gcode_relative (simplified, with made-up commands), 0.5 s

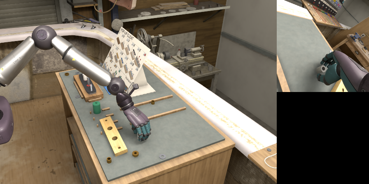R 652 -251 39, -1 0 -100, 50 -87 0, 34, tips 15 22 125, 21 71 126, 4 71 125, -12 71 122, -28 74 109. Base. Camera 270 -1053 792, 36 77 -52, 91 -42 0

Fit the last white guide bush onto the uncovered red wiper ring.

G91 G1 X0.5 Y1.1 Z-0.7 A0.0 B0.0 C0.0 S33.8
